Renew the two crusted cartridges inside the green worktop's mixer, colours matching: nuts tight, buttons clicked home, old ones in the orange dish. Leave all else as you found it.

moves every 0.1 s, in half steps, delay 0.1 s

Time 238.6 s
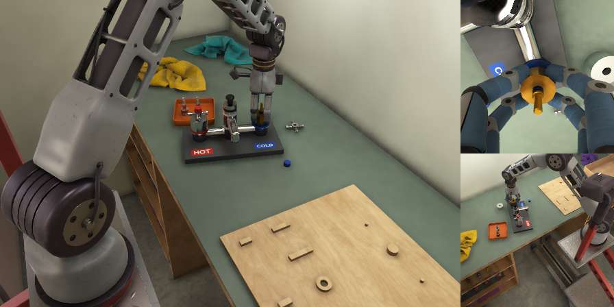C539 R518655477500600500531500595016t519485646i518517645m482518645r482484645e473540413

R500504500500614500500i502471486m502471486r502529485
R500502500500614500500i502471486m502471486r502529485
R502502499500612500500i502471486m502471486r502529485
R502502499500612500500i502471485m502471485r502529485
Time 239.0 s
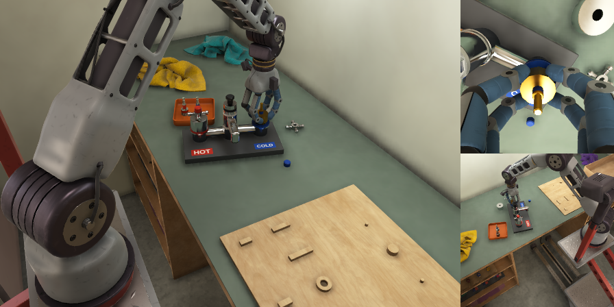C539 R518655477500600500586500551016t519485646i518517645m482518645r482484645e473540413

R501502497497614499500i502471486m502471486r502529485
R501502497497614499500i502471486m502471486r502529485
R501502497500612500500i502471486m502471486r502529485
R501502497500612500500i502471486m502471486r502529485
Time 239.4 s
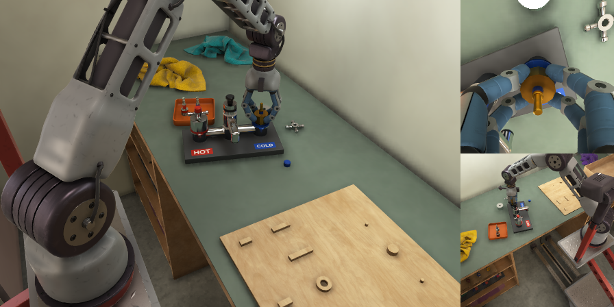C539 R518655477500600500593500463016t519485646i518517645m482518645r482484646e473540413

R501502497499614498500i502471486m502471486r502529485
R501502497497614499500i502471486m502471486r502529485
R501502497498612501500i502471486m502471486r502529485
R500502496500612500500i502471486m502471486r502529485
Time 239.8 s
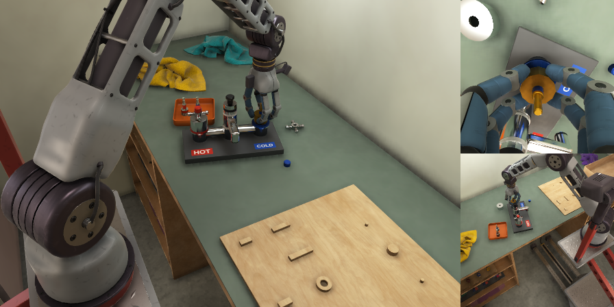C539 R518655477500600500545500411016t519485646i518517645m482518645r482484646e473540413

R498502497499610498500t499515494i502478490m502478490r502523490
R498502497497590499500t500505498i501492497m501492497r501508497
R499502498498566501500t500500499i500501500m500501500r500501500
R499498498498536501500t500500499r500501500
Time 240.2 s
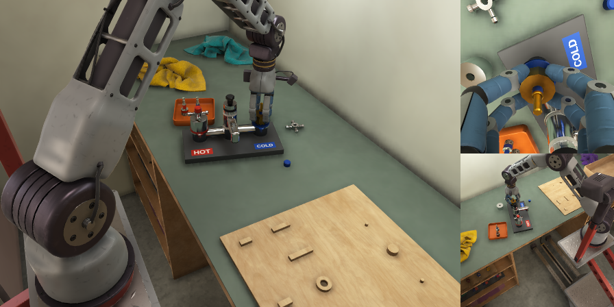C539 R518655477500600500472500404017t519484646i518517646m482518645r482483646e473540413

R500496500i500501500r500501500
R500496500t499500500m500501500r500500499
R500496500500496500500t500498500i500502500m500502500r500498499
R500496500500472500500t499494500i500506500m500506500r500494499
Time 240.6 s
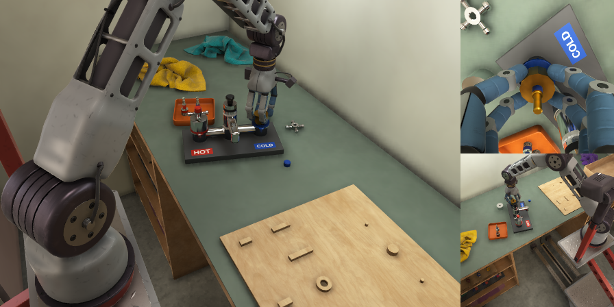C539 R518655477500600500457500410022t519482646i518520646m482520646r482481646e473540413

R500498500500442500500t499493500i500508500m500507500r500494500
R500500500500412500500i500505501m500505501
R500500500501394502500i500501501m500501501r500498501
R500500500501386502500
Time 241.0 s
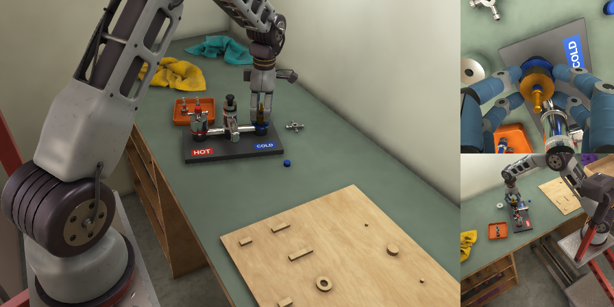C539 R518655477500600499494500400035t518475646i518526646m482526646r482475646e473540413

R500500500501386502500i500499500
R498500501500386500500t500501500
R500500500502386499500
R500500500501384502500
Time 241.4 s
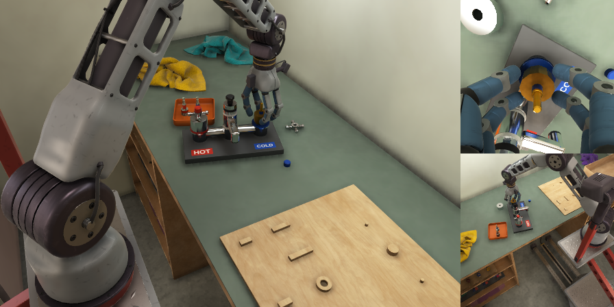C539 R518655477500600500576500435035t518474646i518525647m482526647r482474647e473540413

R502500499501384502500
R500502500501386502500
R500500500500386500500
R500500500500384500500
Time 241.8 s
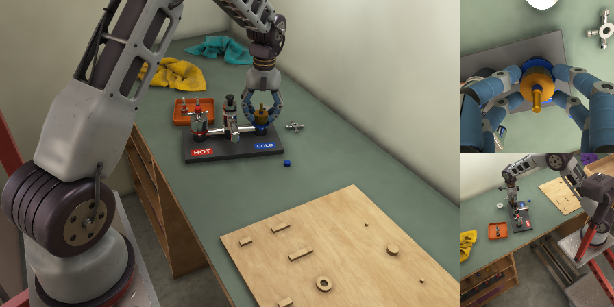C539 R518655477500600500600500503034t518475646i518525647m482526647r482474647e473540413

R500500500500384500500
R500500500501386502500
R498500501501386502500
R500500500500384500500
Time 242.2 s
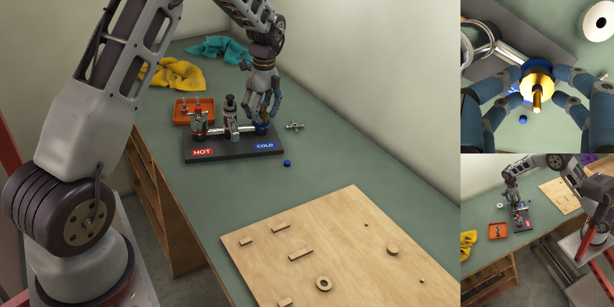C539 R518655477500600500565500576034t518475646i518525647m482526647r482474647e473540413

R500500500500384500500
R500500500500386500500
R500500500500386500500
R500500500500384500500
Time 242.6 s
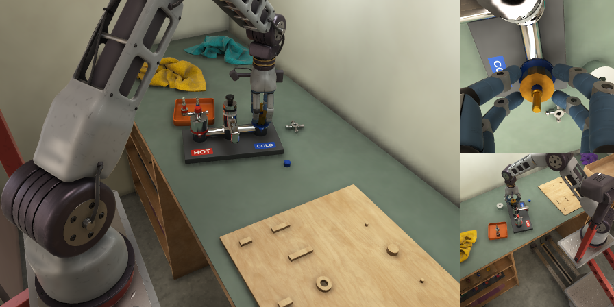C539 R518655477500600500488500599034t518475646i518525647m482526647r482474647e473540413

R500500500501384502500
R500500500501386502500
R500500500500386500500
R500500500500384500500
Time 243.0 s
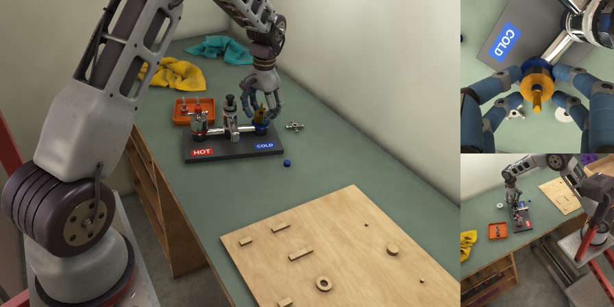C539 R518655477500600500418499557034t518475646i518525647m482526647r482474647e473540412

R500500500500384500500
R500500500500386500500
R500500500500388500500i500498500m500498500r500502500
R500500500500402500500t500504501i500495500m500495500r500505500
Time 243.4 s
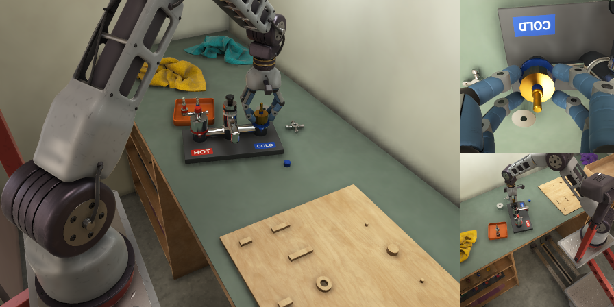C539 R518655477500600500402500478034t518475646i518525647m482526647r482474647e473540413

R500500500500422500500i500495500m500495500
R500500500500456500500t500504500i500495500m500495500r500505500
R500500500500484500500t500506500i500495500m500495500r500505500
Rt500506500i500495500m500495500r500505500
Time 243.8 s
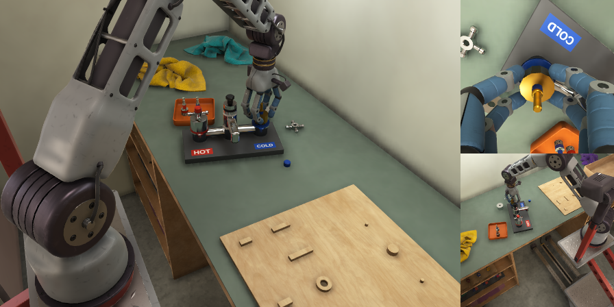C539 R518655477500600500429500430026t518479647i518521647m482521647r482479647e473540413

Rt500501499i500498499m500498499r500501499
Rt500509496i500486495m500486495r500513495
Rt500517492i500474488m500475488r500524489
R500500500500506500500t500523489i500468483m500468483r500532484
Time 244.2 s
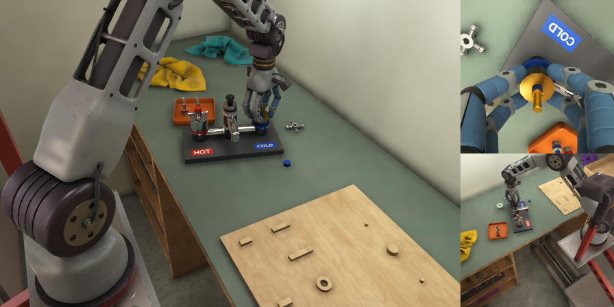C539 R518655477500600500430500429020t518481646i518518646m482518646r482482646e473540413

R500498500500530500500t500516494i500477490m500478490r500522491
R500498500500558500500t500514494i500479491m500479491r500521491
R500498500500586500500
R500498500500604500500
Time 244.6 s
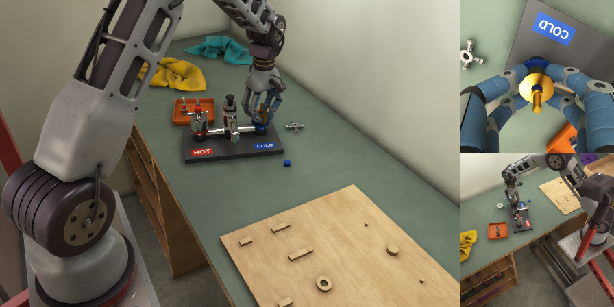C539 R518655477500600500412500452018t519483646i518517646m482517646r482483646e473540413

R500498500500612500500
R500498500500614500500t499515494i500477490m500478490r500523490
R500498500499616498500t499517492i500474487m500475488r500526488
R500498500499616498500t499519491i500471485m500472486r500529486
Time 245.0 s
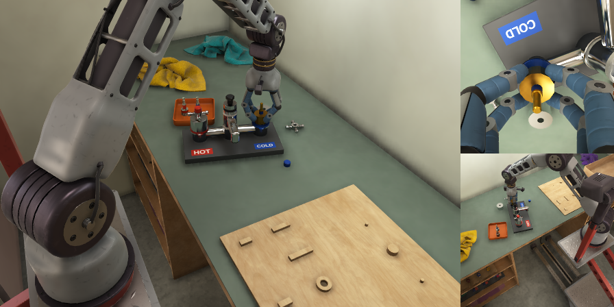C539 R518655477500600500405500530018t519483646i518517646m482517646r482483646e473540413

R500498500500616500500t499520491i500470485m500471485r500530485
R500498500500616500500
R500496500500616500500
R500496500500614500500
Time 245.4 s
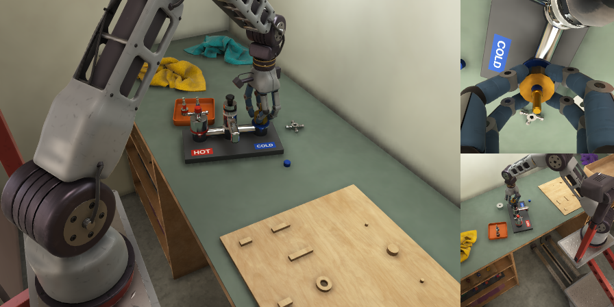C539 R518655477500600500468500595017t519483646i518517646m482516645r482483646e473540413

R500496500500614500500
R500496500500616500500
R500496500500616500500
R500496500499616498500
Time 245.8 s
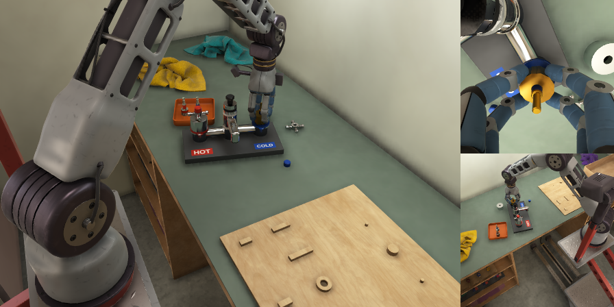C539 R518655477500600500549500587017t519483646i518517646m482516645r482483646e473540413

R500496500499614498500
R500496500500614500500
R500496500500616500500
R498496501500616500500
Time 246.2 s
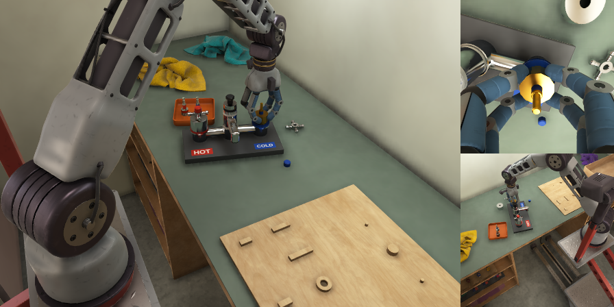C539 R518655477500600500597500522017t519483646i518517646m482516645r482483646e473540413

R498496501499616498500
R500496500499616498500
R500496500500614500500
R500496500500614500500
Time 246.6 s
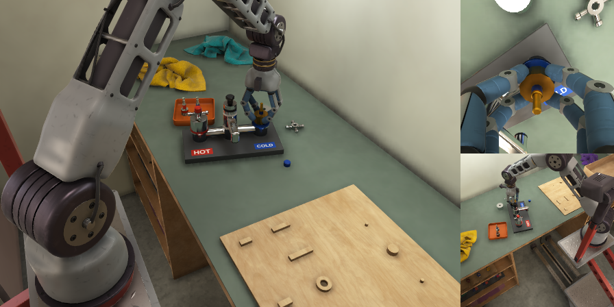C539 R518655477500600500587500452017t519483645i518517646m482516646r482483646e473540413

R498496501500616500500
R498496501499616498500i501470485m501471486r501530485
R500496500499616498500i501470485m501471486r501530485
R500496500500612500500t499515494i501477490m501477490r501523490
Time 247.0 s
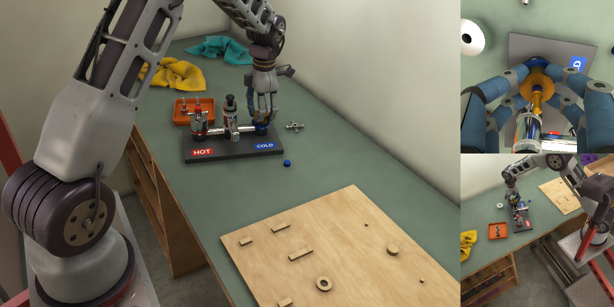C539 R518655477500600500523500403017t519484645i518517646m482517646r482483646e473540413

R500496500500598500500t500505498i500492497m500492497r500508497
R500496500500578500500t500499500i500499500m500500499r500499500
R500498500500544500500i500501500m500500499
R500500500500516500500m500500499
